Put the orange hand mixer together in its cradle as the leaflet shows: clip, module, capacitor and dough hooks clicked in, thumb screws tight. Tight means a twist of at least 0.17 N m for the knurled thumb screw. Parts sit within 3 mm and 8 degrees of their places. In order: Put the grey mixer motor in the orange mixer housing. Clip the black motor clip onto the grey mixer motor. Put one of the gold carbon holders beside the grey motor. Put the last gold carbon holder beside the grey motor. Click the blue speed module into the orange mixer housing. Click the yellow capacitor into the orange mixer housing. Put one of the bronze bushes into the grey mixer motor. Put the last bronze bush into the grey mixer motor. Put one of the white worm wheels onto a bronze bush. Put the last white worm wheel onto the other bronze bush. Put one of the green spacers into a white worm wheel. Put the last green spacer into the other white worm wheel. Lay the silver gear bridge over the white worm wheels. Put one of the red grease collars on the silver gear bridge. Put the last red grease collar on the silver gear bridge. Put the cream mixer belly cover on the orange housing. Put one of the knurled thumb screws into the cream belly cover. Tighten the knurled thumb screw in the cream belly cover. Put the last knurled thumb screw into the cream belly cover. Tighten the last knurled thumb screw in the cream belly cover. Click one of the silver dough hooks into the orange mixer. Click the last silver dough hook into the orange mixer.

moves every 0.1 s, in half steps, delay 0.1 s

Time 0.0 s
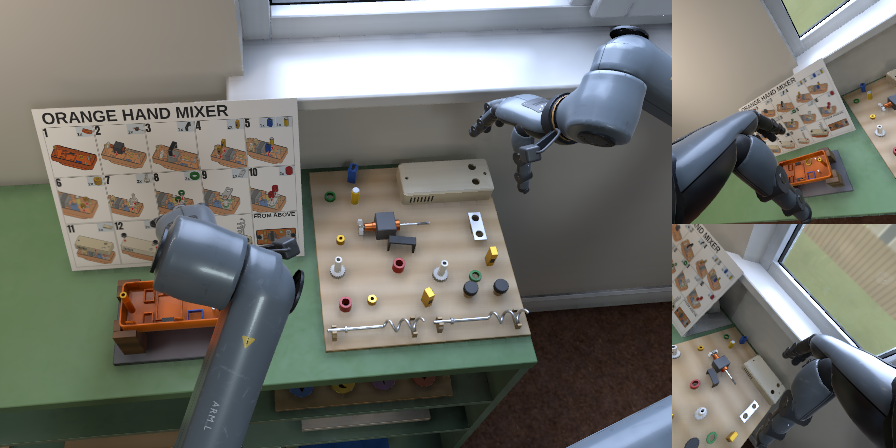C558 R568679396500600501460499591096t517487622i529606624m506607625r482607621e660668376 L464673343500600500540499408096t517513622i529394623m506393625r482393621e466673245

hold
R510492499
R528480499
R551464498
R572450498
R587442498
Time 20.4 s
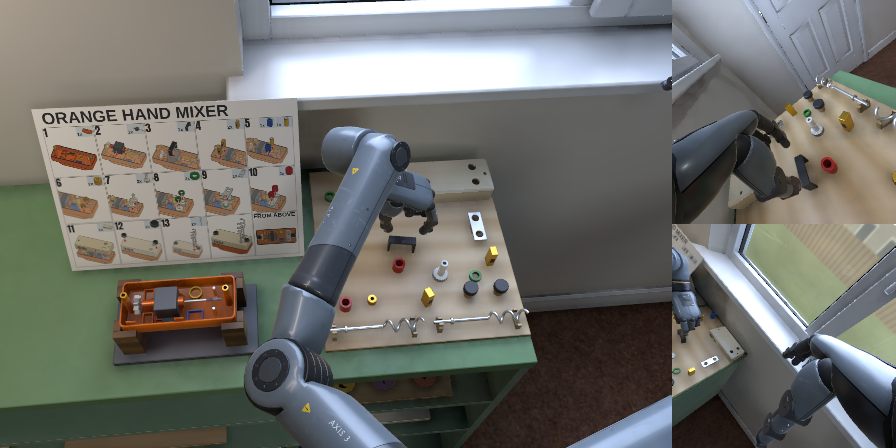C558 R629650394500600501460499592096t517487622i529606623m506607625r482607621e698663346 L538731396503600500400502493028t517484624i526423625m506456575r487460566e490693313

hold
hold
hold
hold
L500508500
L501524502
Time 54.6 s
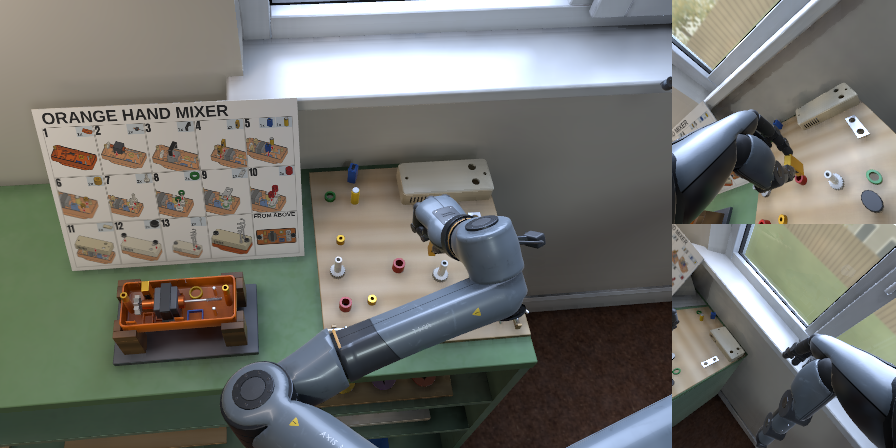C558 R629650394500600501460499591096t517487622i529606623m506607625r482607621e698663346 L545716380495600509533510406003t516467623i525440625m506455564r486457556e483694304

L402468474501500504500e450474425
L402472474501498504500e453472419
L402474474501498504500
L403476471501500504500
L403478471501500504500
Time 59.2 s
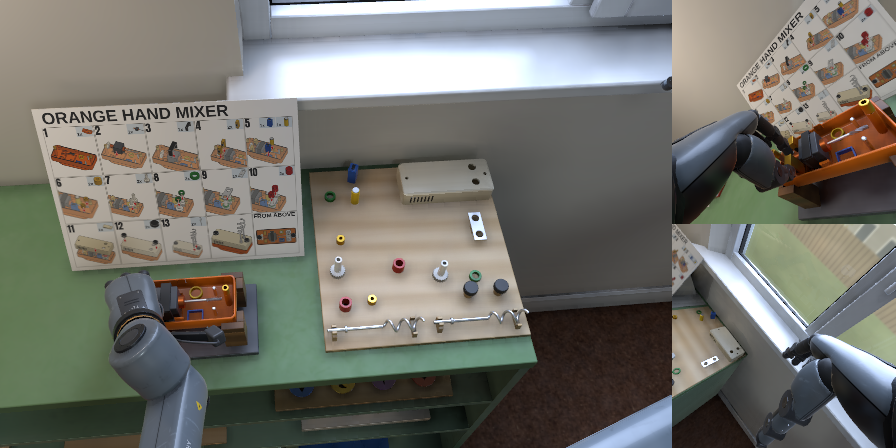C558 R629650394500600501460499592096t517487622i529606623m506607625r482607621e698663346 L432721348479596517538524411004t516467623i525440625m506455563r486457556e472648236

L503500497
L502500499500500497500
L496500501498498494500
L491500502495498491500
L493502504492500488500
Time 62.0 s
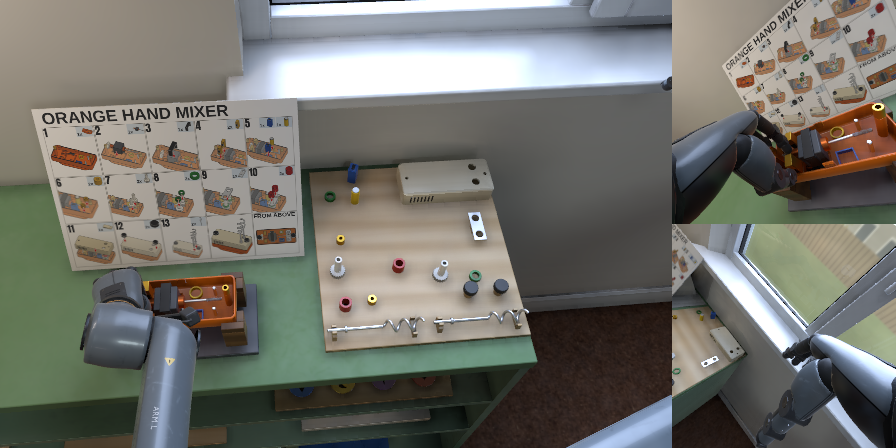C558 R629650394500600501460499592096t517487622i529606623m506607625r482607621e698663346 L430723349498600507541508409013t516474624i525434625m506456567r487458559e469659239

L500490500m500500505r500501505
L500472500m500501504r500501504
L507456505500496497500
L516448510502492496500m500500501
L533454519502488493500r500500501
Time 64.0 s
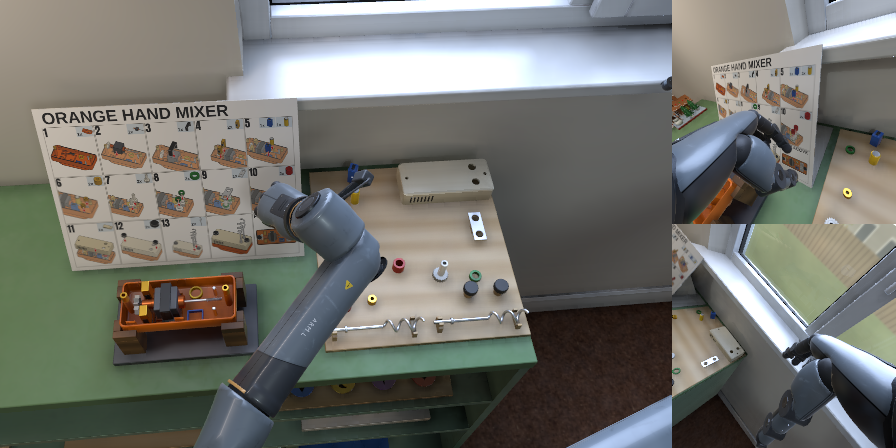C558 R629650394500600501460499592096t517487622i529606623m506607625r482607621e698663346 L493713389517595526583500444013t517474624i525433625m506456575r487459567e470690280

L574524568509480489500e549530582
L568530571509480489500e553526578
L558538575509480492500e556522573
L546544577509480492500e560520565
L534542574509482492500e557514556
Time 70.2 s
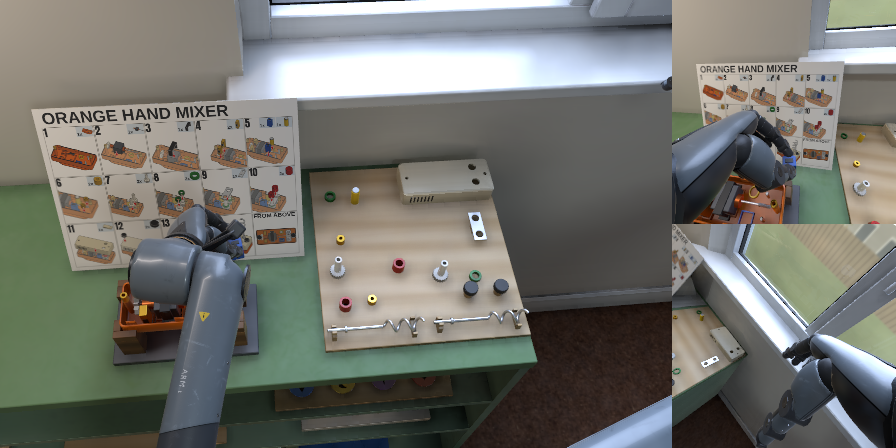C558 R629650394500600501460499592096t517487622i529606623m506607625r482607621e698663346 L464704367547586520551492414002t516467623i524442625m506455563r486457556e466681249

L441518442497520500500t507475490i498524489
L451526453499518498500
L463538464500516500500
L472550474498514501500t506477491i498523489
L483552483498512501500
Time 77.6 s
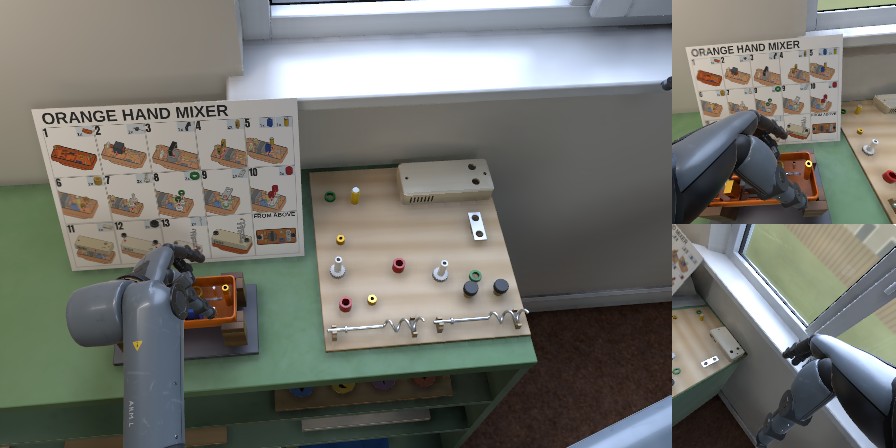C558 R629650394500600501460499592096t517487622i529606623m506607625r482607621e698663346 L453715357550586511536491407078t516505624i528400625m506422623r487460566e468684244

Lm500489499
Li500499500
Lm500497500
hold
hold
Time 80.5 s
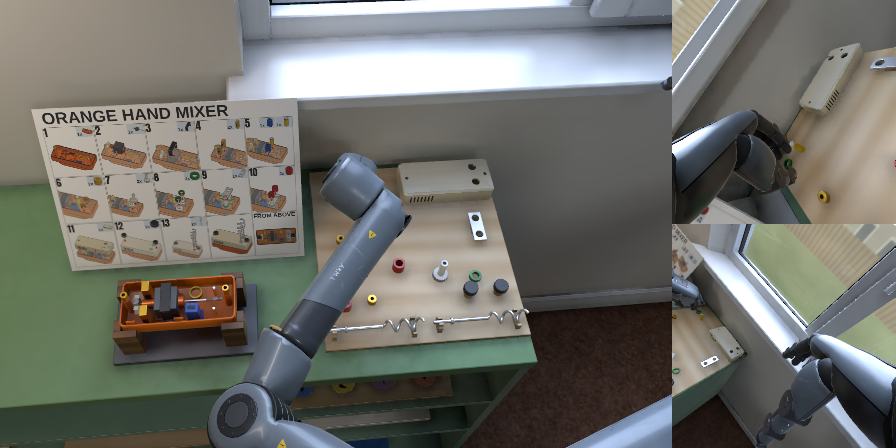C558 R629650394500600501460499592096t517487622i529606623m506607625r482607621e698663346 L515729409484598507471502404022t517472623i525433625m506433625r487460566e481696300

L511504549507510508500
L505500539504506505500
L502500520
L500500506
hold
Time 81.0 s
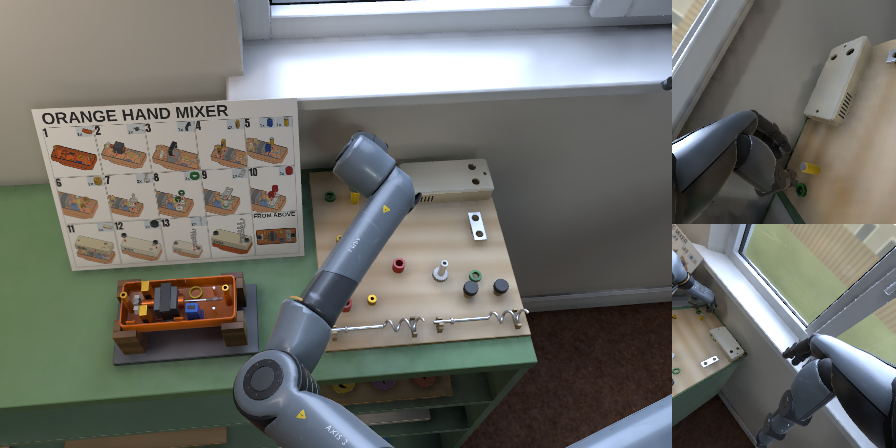C558 R629650394500600501460499592096t517487622i529606623m506607625r482607621e698663346 L518729421478597513462504407025t517474624i525432625m506432625r487460566e487694309

hold
hold
hold
hold
L500516497
L500532497
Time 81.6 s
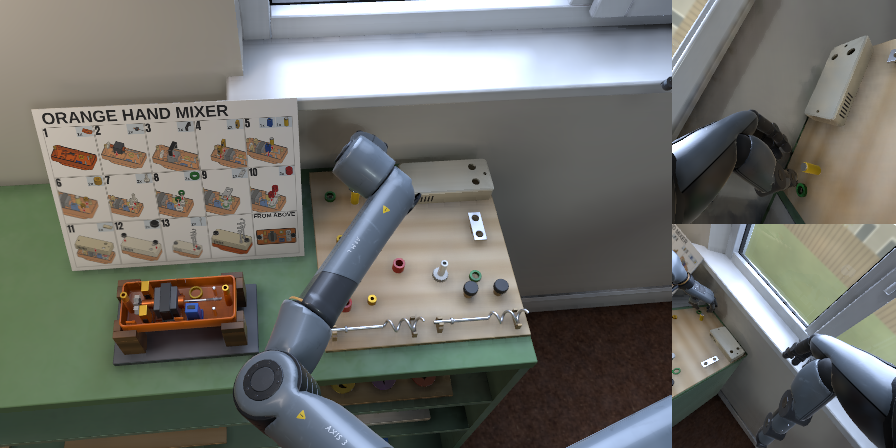C558 R629650394500600501460499592096t517487622i529606623m506607625r482607621e698663346 L518730421478596514463505407025t517474624i525432625m506432625r487460566e487694309

L500536497
L500532500
L500530500
L502526499e500504497
L500516497
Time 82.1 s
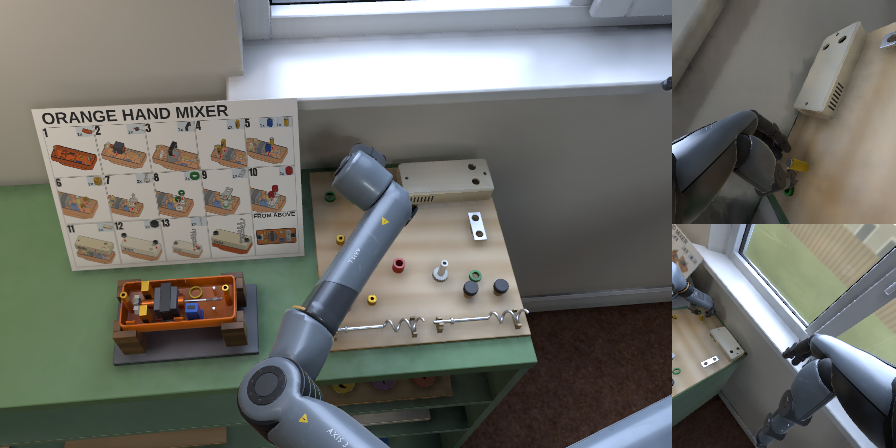C558 R629650394500600501460499592096t517487622i529606623m506607625r482607621e698663346 L518738420478597514463505407025t517474624i525432625m506432625r487460566e488698308

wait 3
L500500500
hold
hold
Lt500497500i500503500m500503500
Lt500494500i500505500m500505500
Li499505500m500506500
Lt500495500i499506500m500506500
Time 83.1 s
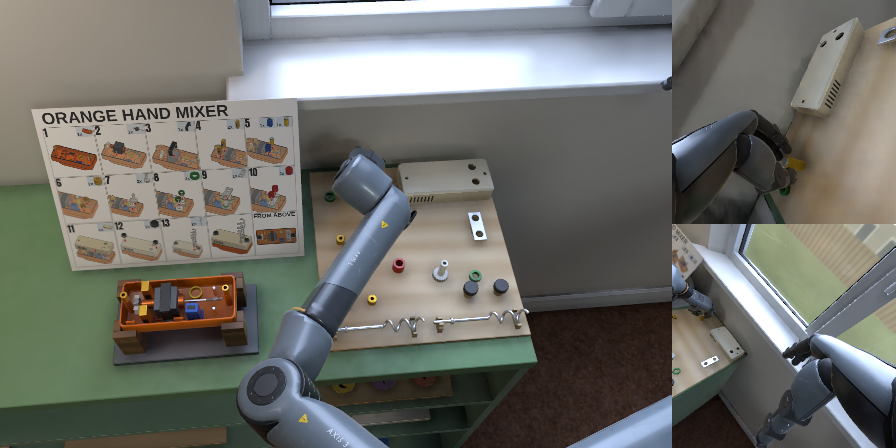C558 R629650394500600501460499592096t517487622i529606623m506607625r482607621e698663346 L518740420478597514463505407018t517470624i525436625m506436625r487460566e488698307

Lt500496500i499506500m500506500
Lt500496500i499506500m500506500
Lt501500500i499506500m500501500
Lt501494498i500503499m500503498
Lt502482494i499507497m500508496r500500498
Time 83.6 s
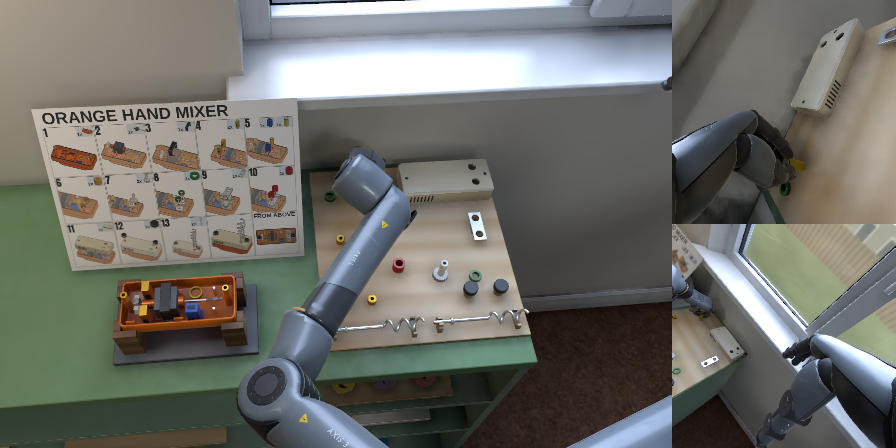C558 R629650394500600501460499592096t517487622i529606623m506607625r482607621e698663346 L518740420478596514463505407010t517468624i524442626m506442625r487460566e488698307

Lt502477491i499509495m500510495r500500497
L500496500t502480493i499510496
L499480498t502481493i499511496r500500497
L496462493r500500497
L482456473500502500500
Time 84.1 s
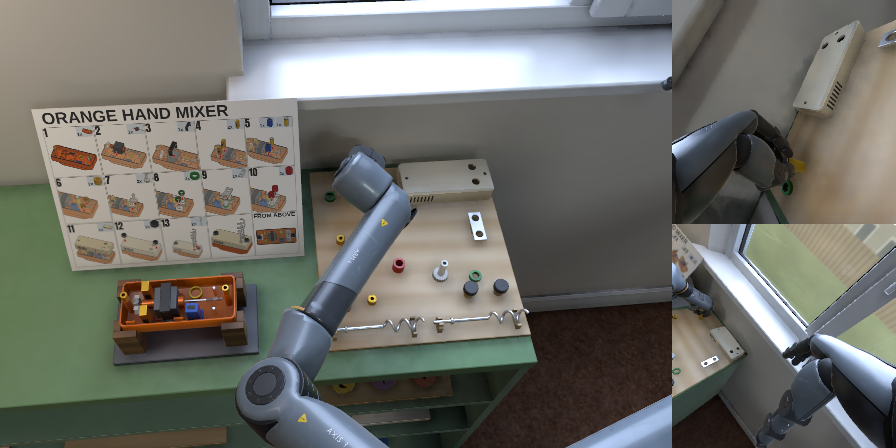C558 R629650394500600501460499592096t517487622i529606623m506607625r482607621e698663346 L517737420478597514463505407006t517464623i524442625m506443624r487460563e487697307

L468456451500504500500r500500497
L455456433500506500500t502480492i499512495m500510495
L447454422500506500500t503477491i499514495m500512495r500499497
L444454419499504498500t503475490i499515494m500513494
L444454419499506498500t504473488m500513493r500499498
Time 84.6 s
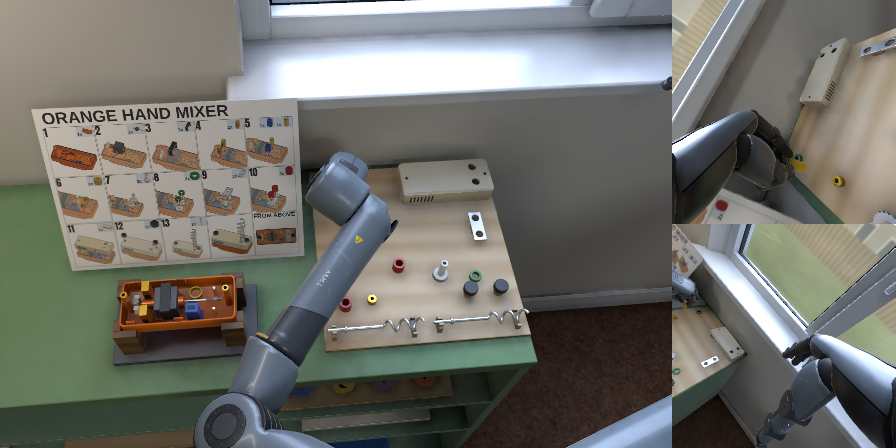C558 R629650394500600501460499591096t517487622i529606623m506607625r482607621e698663346 L507725405478596516459506409005t516464623i524442625m506443625r487459558e477693295

L441458421497506500500i499515493m500513493r500499499
L435462424497506500500r500499499
L430468426
L424474429499504498500e478448415
L415480434497506500500e485448420
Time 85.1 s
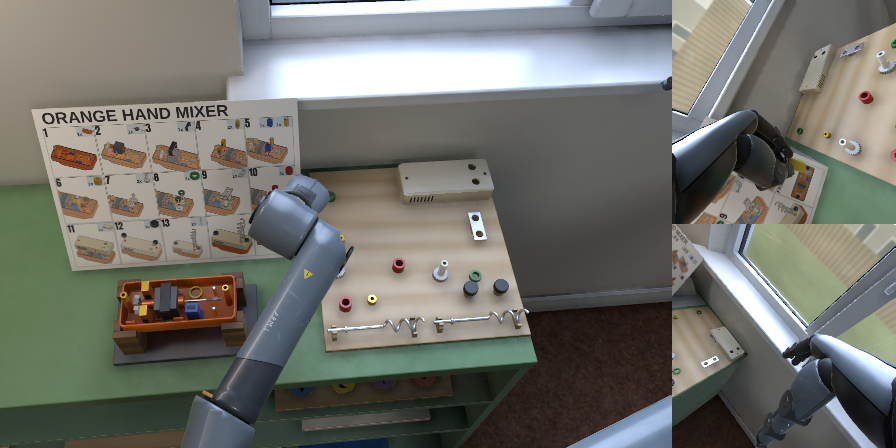C558 R629650394500600501460499591096t517487622i529606623m506607625r482607621e698663346 L490715384479596516455505411005t517464623i524442624m506443624r486458557e466684272

L410486440497506500500
L407494446499506498500
L405500450500506500500
L407504454500504500500
L415506461497504500500
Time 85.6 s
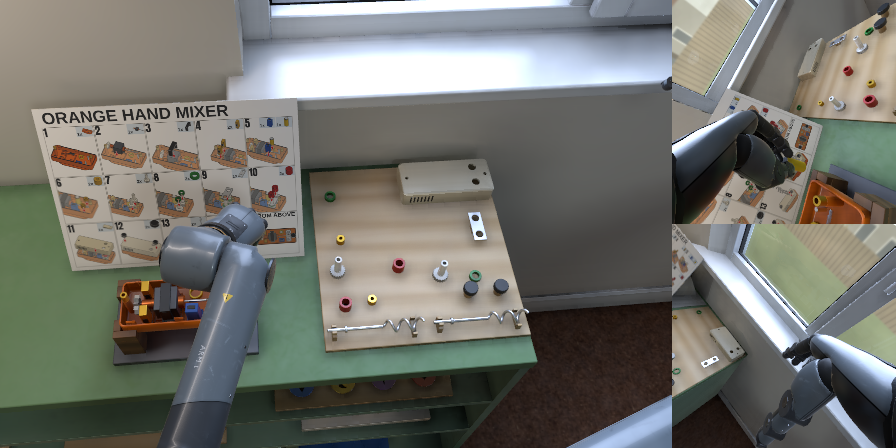C558 R629650394500600501460499592096t517487622i529606623m506607625r482607621e698663346 L466713369480597517450505414005t517464623i524442624m506443624r486458557e465673254

L426512467497504500500
L441520472500504500500
L460530479
L478530490
L492520497498500501500
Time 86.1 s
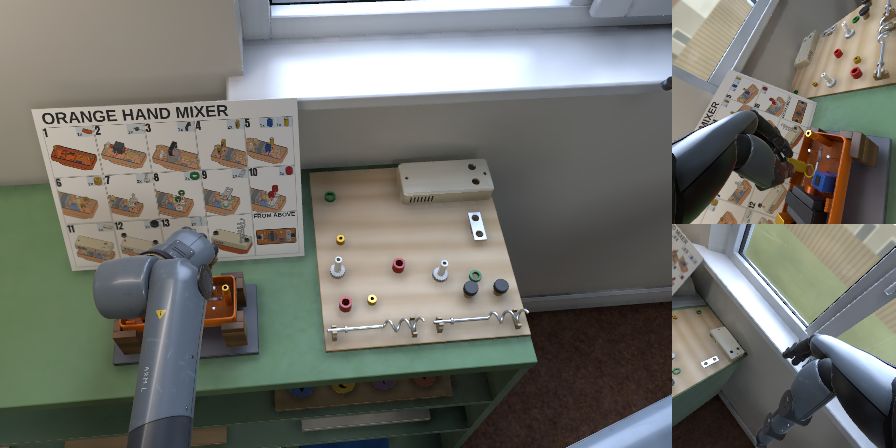C558 R629650394500600501460499592096t517487622i529606623m506607625r482607621e698663346 L450718362481597518447505415005t517464623i524442624m506443624r486458557e465671248

hold
hold
hold
hold
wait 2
L500502497504500499500
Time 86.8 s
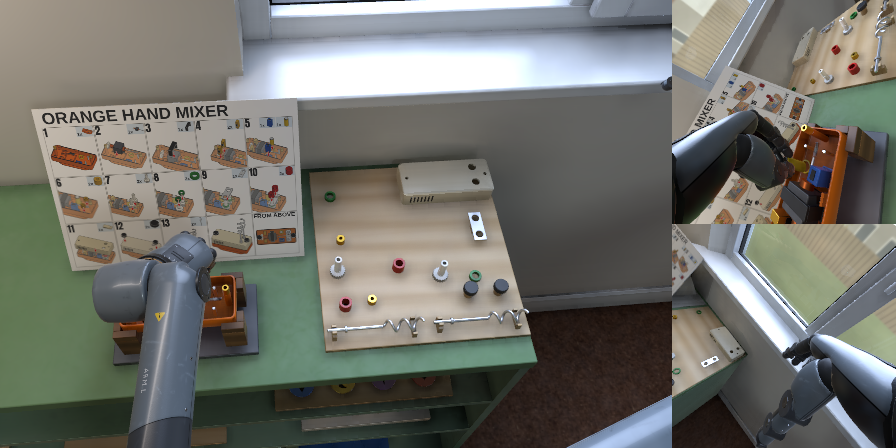C558 R629650394500600501460499592096t517487622i529606623m506607625r482607621e698663346 L449720362481597517447504415005t517464623i524442624m506443624r486458557e465672248

L500504497510500496500
L502504496511500498500
L502504496510500499500
L500504497506500498500
L500504500
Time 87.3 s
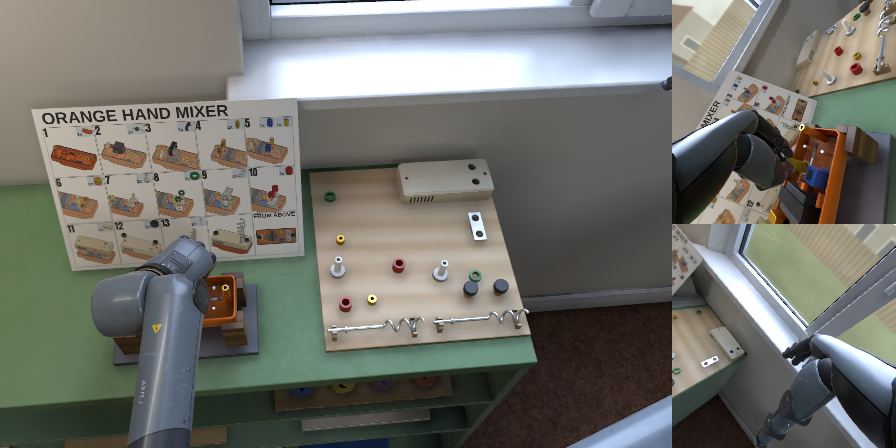C558 R629650394500600501460499592096t517487622i529606623m506607625r482607621e698663346 L449721361482595524448511416005t517464623i524442624m506443624r486458557e466672245

L500506500t503474489i499516493
L500510500
L500510500
L500510500
L500512500
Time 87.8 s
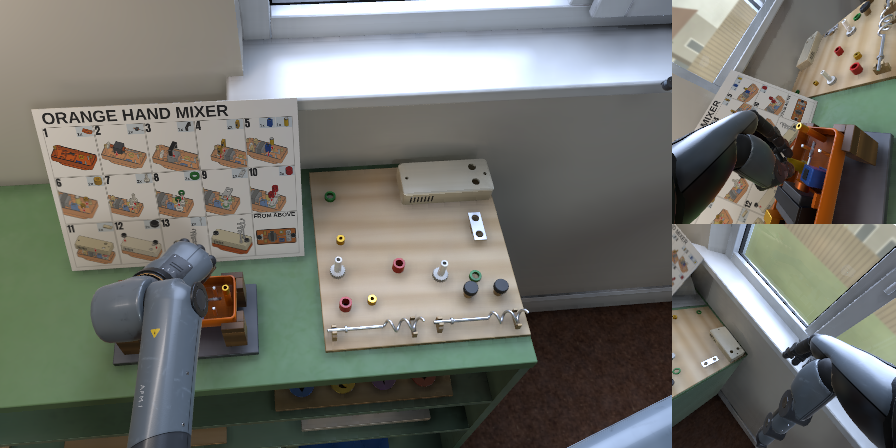C558 R629650394500600501460499592096t517487622i529606623m506607625r482607621e698663346 L449722361483595525448513416005t516464623i524442624m506443624r486458557e466673245

L500516500
L500518500
L500522500
L499524498
L499524498e500500500
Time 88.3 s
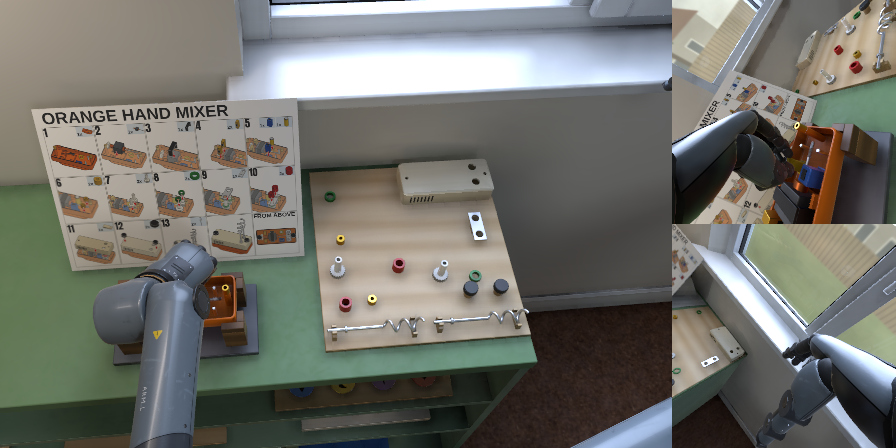C558 R629650394500600501460499591096t517487622i529606623m506607625r482607621e698663346 L450723361482595526448513416005t516464623i524442624m506443624r486458557e466673245

L497520500
hold
hold
hold
L500512500t505474489i499516494m500514493
L500506500
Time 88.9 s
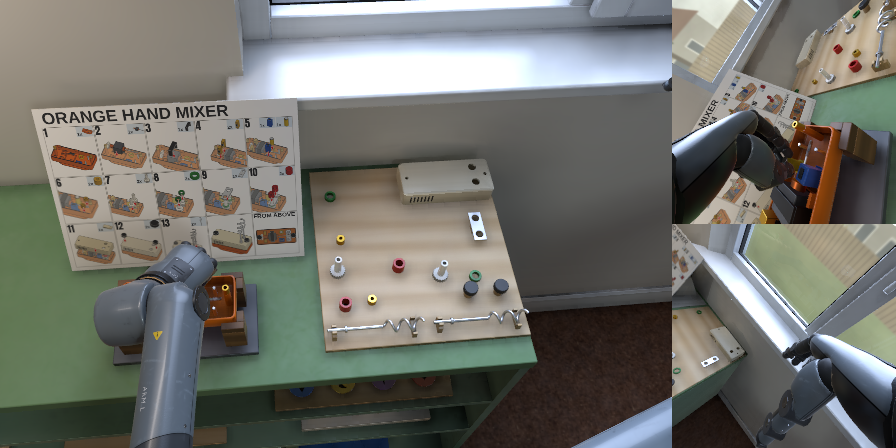C558 R629650394500600501460499591096t517487622i529606623m506607625r482607621e698663346 L449724361482595526448513416005t516464623i524442624m506443624r486458557e466673245

L498500501
L500496500
L500496500
L500496500
hold
Lt505477491i499515494m500512494
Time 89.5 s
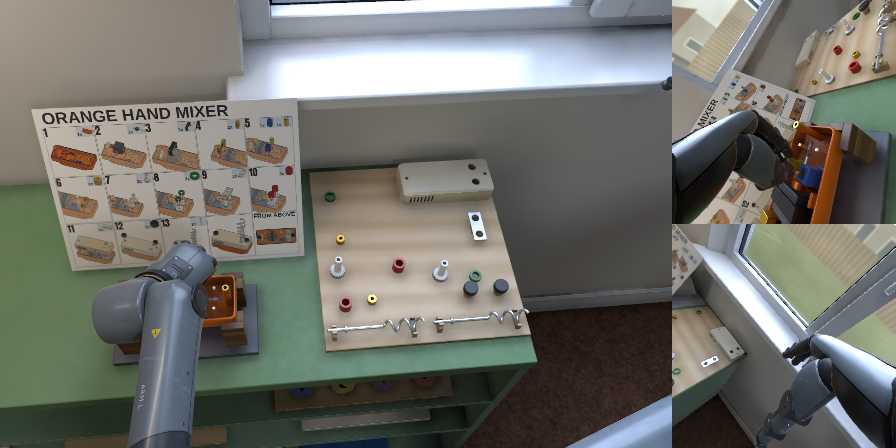C558 R629650394500600501460499592096t517487622i529606623m506607625r482607621e698663346 L449723361483595525448513416005t516464623i524442625m506443624r486458557e466672245

L500496500t505474489i499516493m500513493
hold
Lt503480492i499512495m500510495
Lt501493498i500504499m500503499
Lt500501500i500499500m500499500
Lt500501500i500499500m500499500
Lt500501500i500498500m500498500
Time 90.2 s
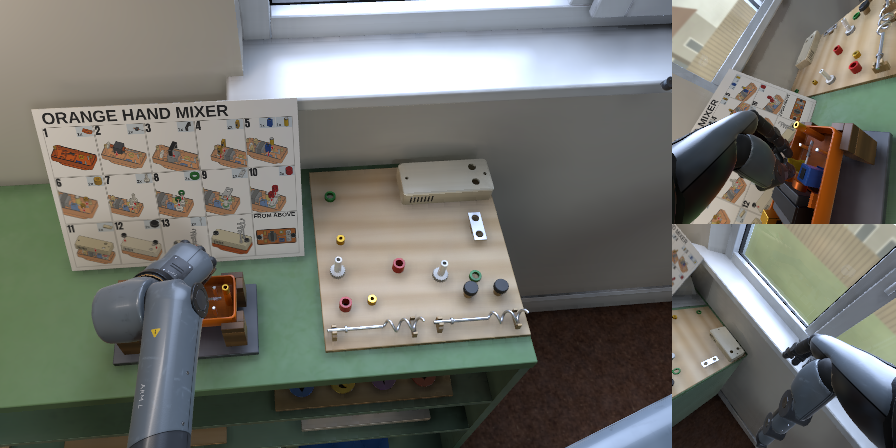C558 R629650394500600501460499592096t517487622i529606623m506607625r482607621e698663346 L449723361483595525448513416007t516466623i525441625m506442625r486458557e466672245

Lt500502500i500498500
Lt500504500i500495500m500495500r500501502
Lr500501505
Li500498500r500501505
Lr500501506
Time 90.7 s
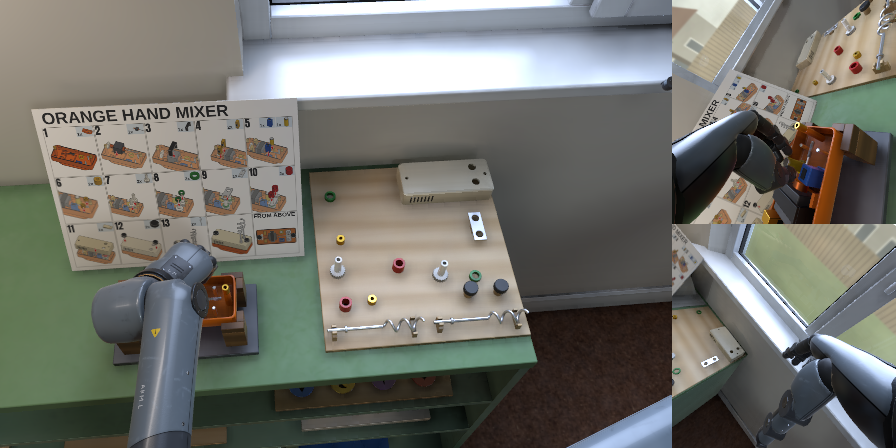C558 R629650394500600501460499592096t517487622i529606623m506607625r482607621e698663346 L449723361483595525448513416016t516470623i525436625m506437625r487459559e466672245

L500498500r500501505
L500486500r500501504
L503472500
L515466508r500500501
L527468516
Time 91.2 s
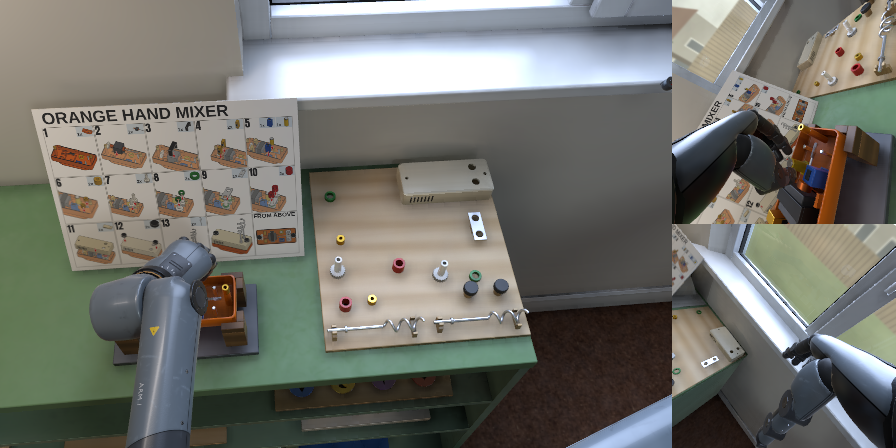C558 R629650394500600501460499592096t517487622i529606623m506607625r482607621e698663346 L449720361483595525448513416018t516471623i525436625m506436625r487460566e466671245

L529478517
L526488517
L514496509
L505500503
hold
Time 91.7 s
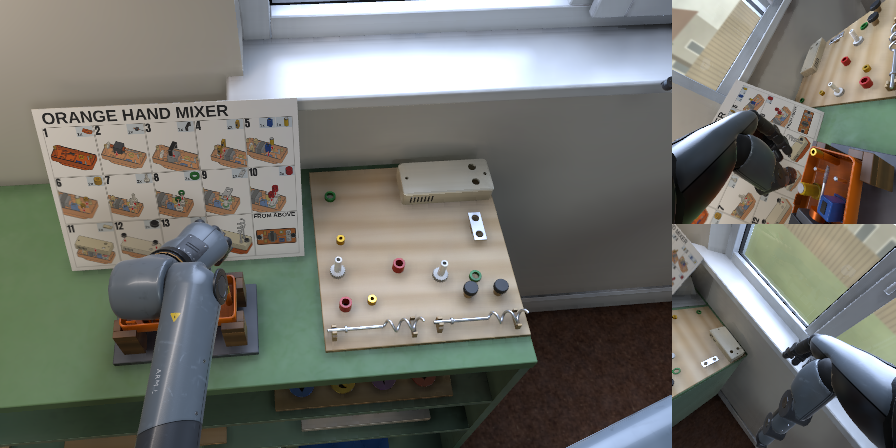C558 R629650394500600501460499592096t517487622i529606623m506607625r482607621e698663346 L456715365483595525448512416018t516471623i525436625m506436625r487460566e466671247

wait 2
Lt500504501i500494501m500503497
Lt500517503i502480503m500514486
Lt500531501i503467501m500518469
Lt501536497i503467497m500515460
Lt501526496i502479496m500506467
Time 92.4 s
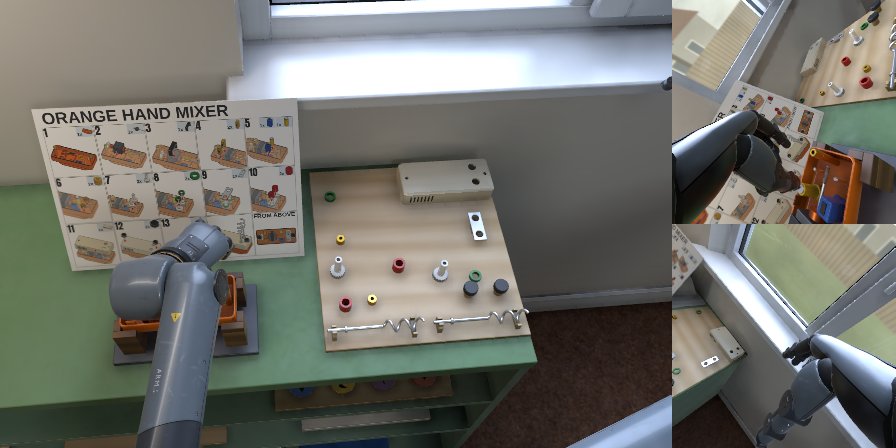C558 R629650394500600501460499592096t517487622i529606623m506607625r482607621e698663346 L456715365483595525448513416037t516487626i527416628m506451609r487460566e466671247

Lm500500483
Lm500500493
Lm500500498
L503498500t500498501i500502501
L514492507500502500500t500493501i499508501
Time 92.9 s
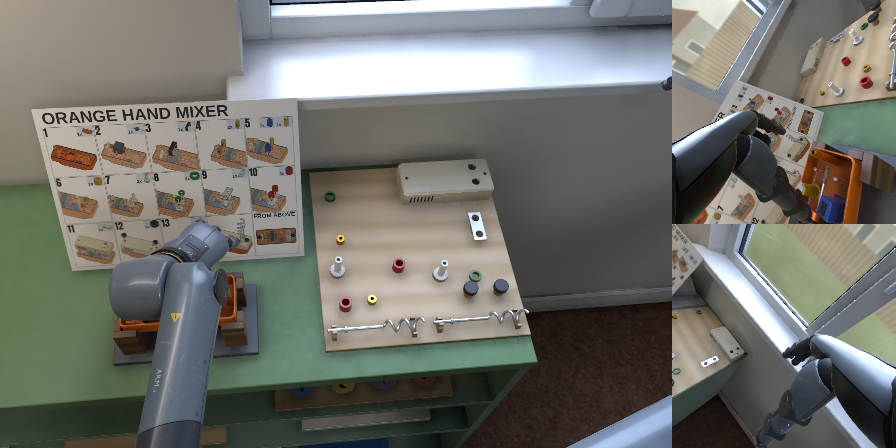C558 R629650394500600501460499592096t517487622i529606623m506607625r482607621e698663346 L456715365483595525448513416070t517513622i529395624m506456575r487460566e466671247

L527486516500506500500t500488501i499511501
L549486531500510500500t500487501i499512500
L571490544499512498500i499511500
L584496554499514498500i499511500
L589500555499514498500t500496498i499512500e498526558
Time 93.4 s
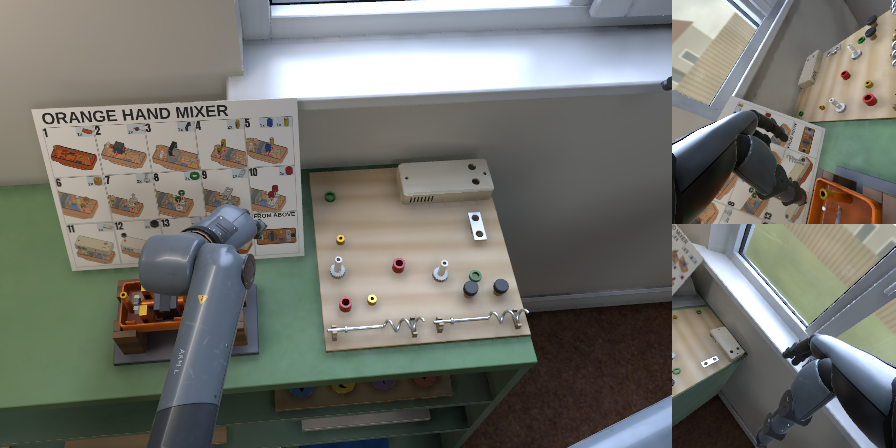C558 R629650394500600501460499592096t517487622i529606623m506607625r482607621e698663346 L468712373486596525441513420046t517497625i527412625m506456575r487460566e465674253

L589512555500516497500t500491500i499511500
L586522552500516497500t500489500i499512500
L582536551499516498500t499489500i499507500
L578546549500514500500t500491500i500506500
L575554546502514499500t500492500
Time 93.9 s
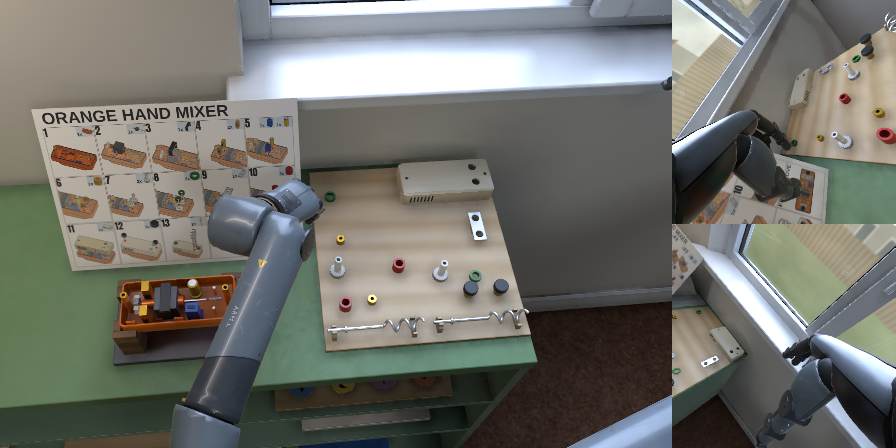C558 R629650394500600501460499592096t517487622i529606623m506607625r482607621e698663346 L492718387491596526430512429026t517485624i526429625m506456575r487460566e466684270

L570556543500514497500t500499500
L559552536499514498500t500495499i499509498m500500499r500500499
L546546528500512500500t500498500i500501500m500500499r500500501
L533540519t500496499i500503499r500500501
L520532514500502500500t501486497i499510497m500500498r500500498
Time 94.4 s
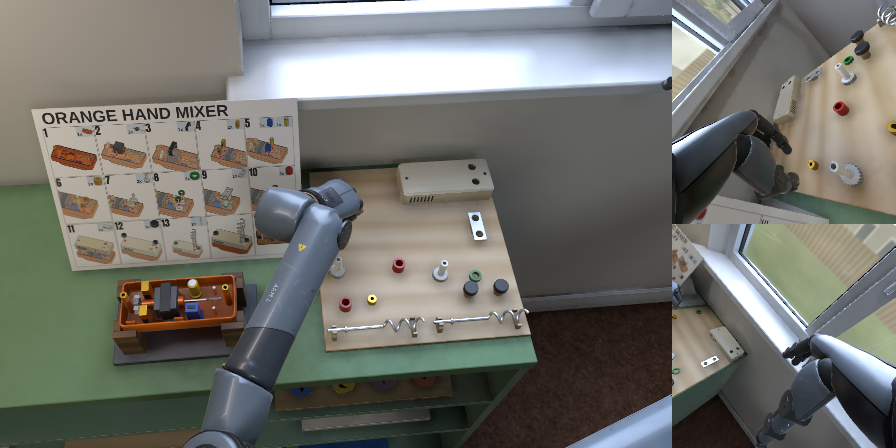C558 R629650394500600501460499592096t517487622i529606623m506607625r482607621e698663346 L508732397495596526423513438016t517478623i525434625m506456574r487460567e472693284

L511518506t500498500i500497500m500500501r500500499
Lm500500501r500500501
Lr500500501
L499500498r500500501
hold
hold
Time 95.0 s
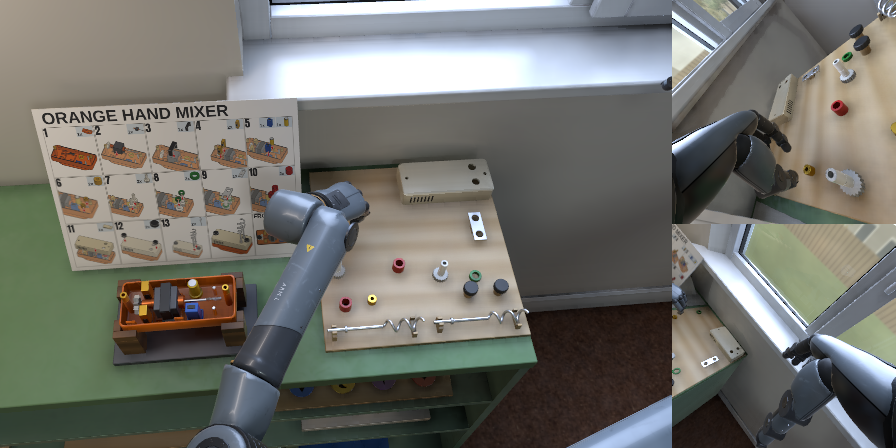C558 R629650394500600501460499592096t517487622i529606623m506607625r482607621e698663346 L510735398495596526422513438015t517476623i525431624m506456575r487460567e473695286

hold
L498516501502502499500
L498530501
L498536501
L498532501
L500528500
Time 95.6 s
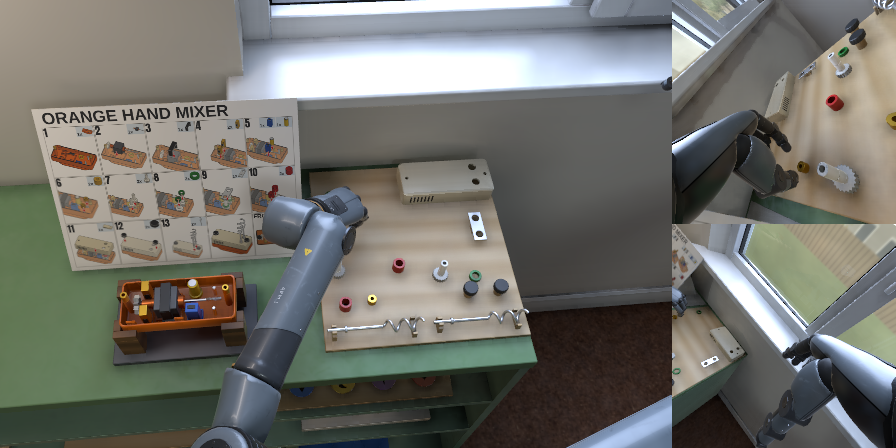C558 R629650394500600501460499592096t517487622i529606623m506607625r482607621e698663346 L510740399496596526422513439015t517476623i525431624m506456575r487460567e474697286

L502522499
L500516500
L500510500
hold
hold
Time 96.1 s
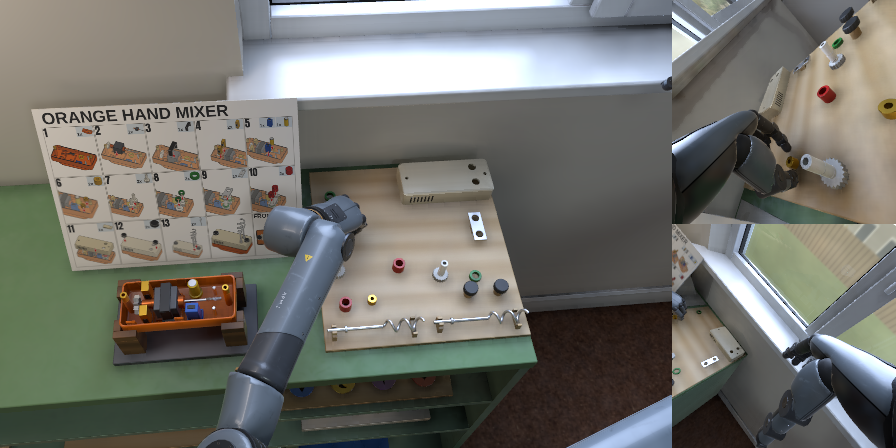C558 R629650394500600501460499592096t517487622i529606623m506607625r482607621e698663346 L510746399496596527422513439016t517476623i525431624m506456575r487460567e475700286

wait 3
Lt500494500i499504500
Lt500489500i499510500
L500504500t500489500i499511500
Lt501498500i500502500
Lt501494498i499505498m500500498r500500498
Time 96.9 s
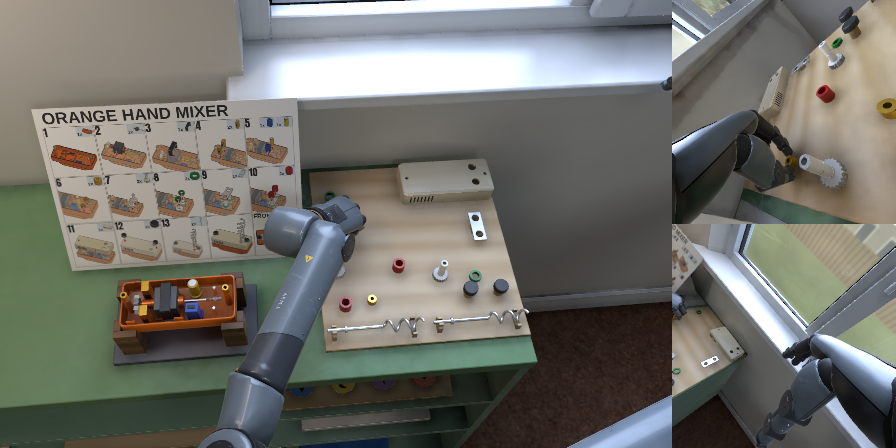C558 R629650394500600501460499592096t517487622i529606623m506607625r482607621e698663346 L510746399496596527422513439003t516467624i525440625m506456575r487460567e475700286

Lt502490497i499509496m500500497r500500497
Lt502489497i499510497m500500497
L500500500t501492498i499508498m500500497r500500497
Lt502494498i500506498m500500497r500500497
Lt502497499i500503499m500500497r500500497
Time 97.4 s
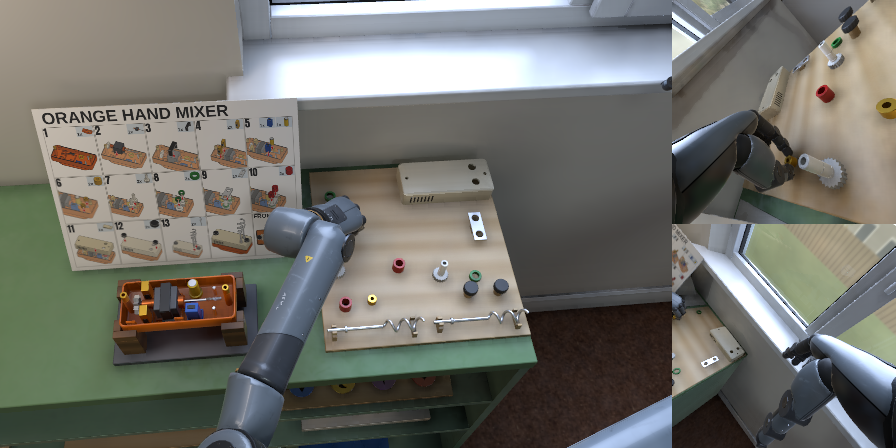C558 R629650394500600501460499592096t517487622i529606623m506607625r482607621e698663346 L510746399496596527422513439001t516466623i525440624m506456571r487460563e475700286

Lm500500497r500500497
Lm500500497r500499498
L499490498e496488501
L499474498
L489458494
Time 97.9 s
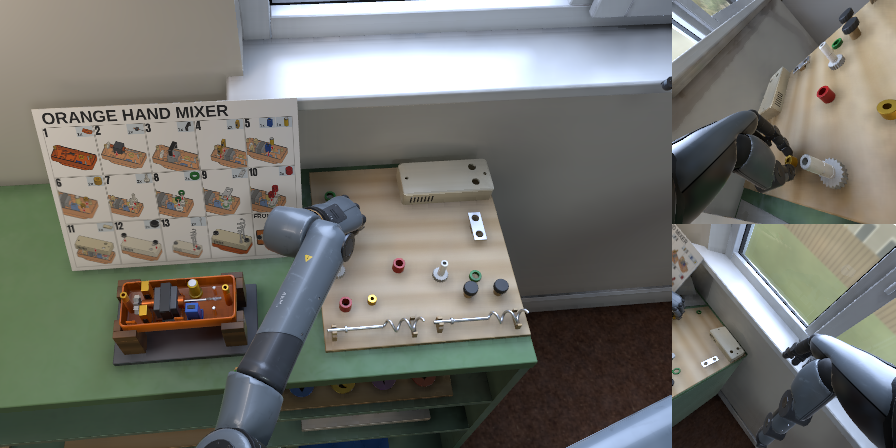C558 R629650394500600501460499592096t517487622i529606623m506607625r482607621e698663346 L509745399496596527422513439002t517466623i525440624m506456566r487459560e475699286

L473450481
L457446469
L443444460t500496499r500499500
L435442456t500495499i500505498r500499499
L435442453t500494499i499506498m500499499r500499498
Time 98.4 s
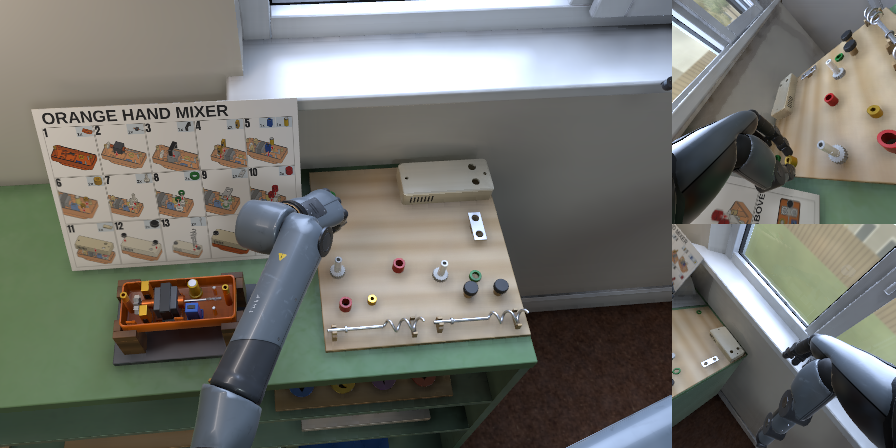C558 R629650394500600501460499592096t517487622i529606623m506607625r482607621e698663346 L499731392496596527422514439002t516466623i525440624m506456566r487458559e470692279

L431446452t501493498i499507497m500499498
L429452450t502491497i500508497r500499498
L424462447t502490497i499509497m500500498
L420472445
L420482445e494472454
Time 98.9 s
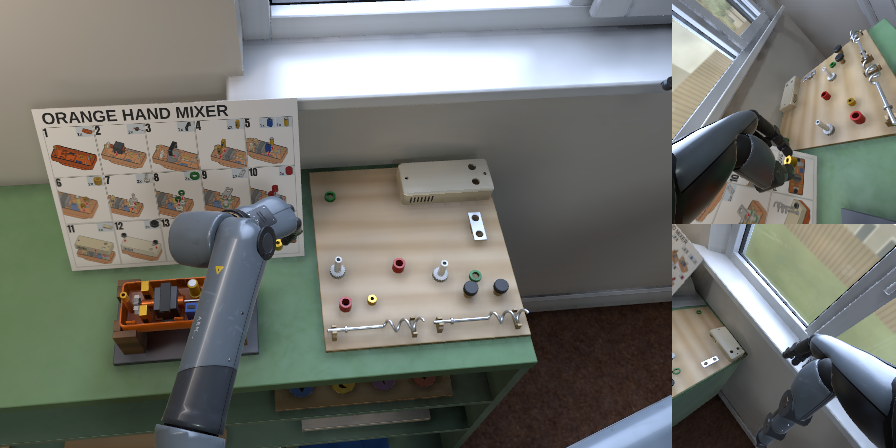C558 R629650394500600501460499592096t517487622i529606623m506607625r482607621e698663346 L480718378496596527422514439001t516465623i525440624m506455564r486457557e466683266

L419492444e497476457
L424502447e499486466
L435506456e500490473
L450512467500502500500t502493498i499508497e501494480
L466516477t502497500i499504499
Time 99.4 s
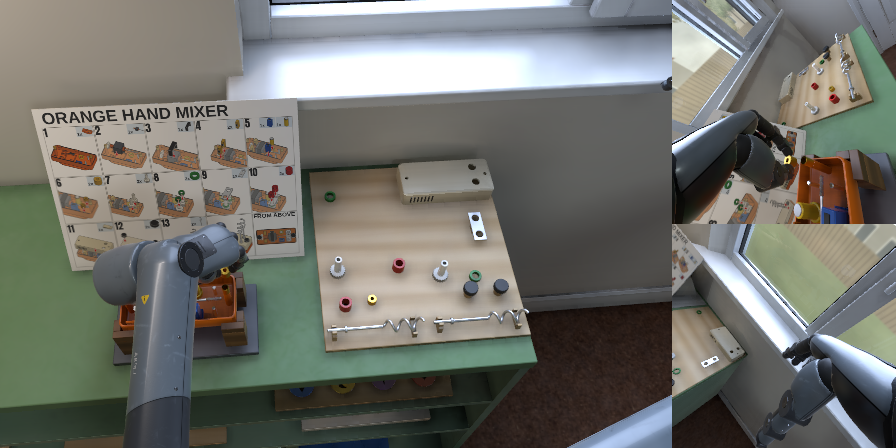C558 R629650394500600501460499592096t517487622i529606623m506607625r482607621e698663346 L460718365496596527422514439001t515465623i525440624m506455563r486457557e465678255

L481516487t502498500i500503499m500500501r500501501
L492508494m500500502r500501502
Lt502495499i500504499
Lt501495499m500500502
hold
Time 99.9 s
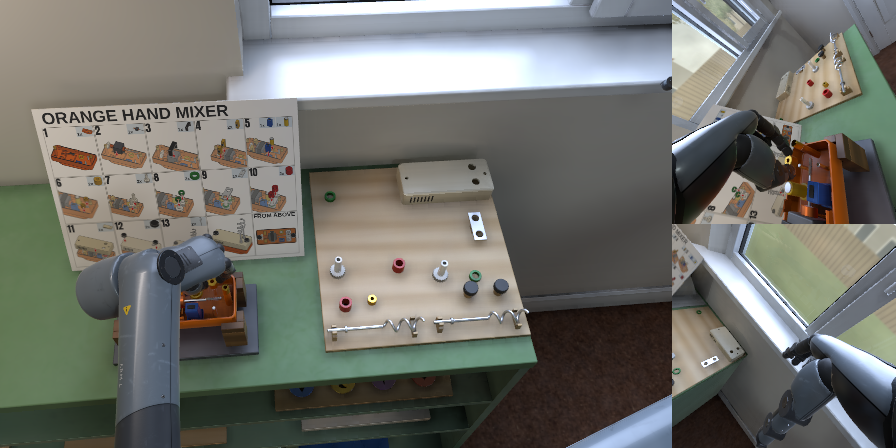C558 R629650394500600501460499592096t517487622i529606623m506607625r482607621e698663346 L457720362496596527422514440002t517466623i525440624m506455565r487458558e465678253

hold
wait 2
L500500500
L501504502500500503500
L500508503
L498508501500500506500
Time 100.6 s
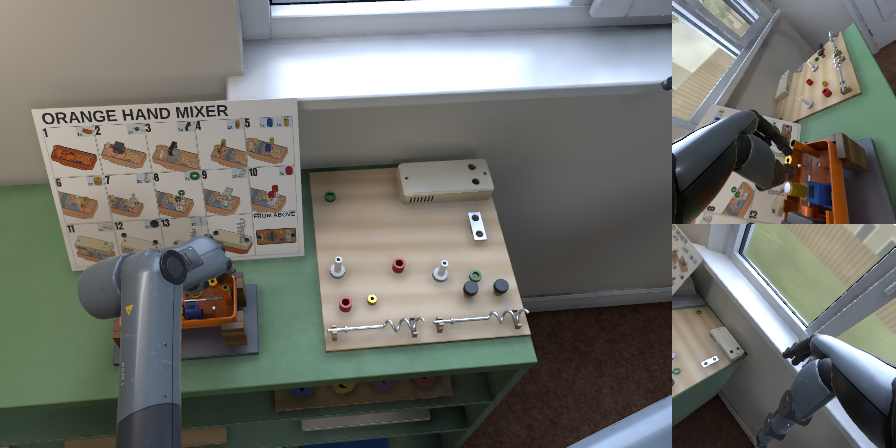C558 R629650394500600501460499592096t517487622i529606623m506607625r482607621e698663346 L457721362495596527421513440002t516466623i525440625m506455566r487458559e465678253

L500508500
L500508500501500504500
L500506500501500504500
L500504500
L500504500
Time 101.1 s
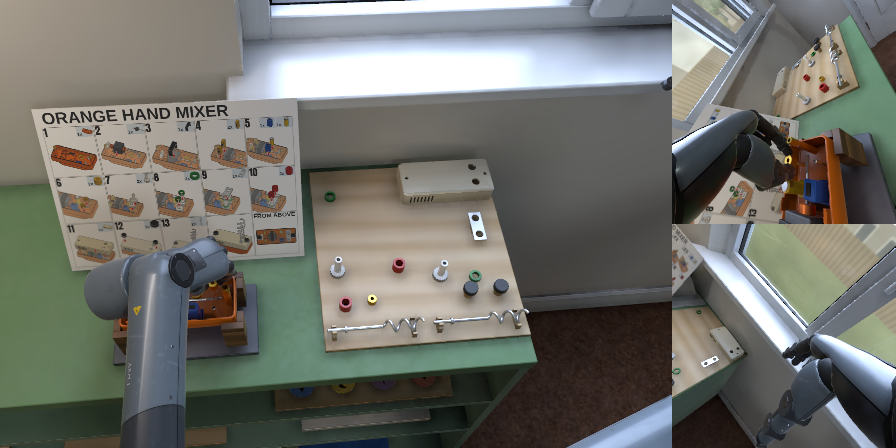C558 R629650394500600501460499592096t517487622i529606623m506607625r482607621e698663346 L456723363491596528421510440002t516466623i525440625m506455566r487458559e465679253

L500504500
L500504500
L502504499
L502504499
L500502500
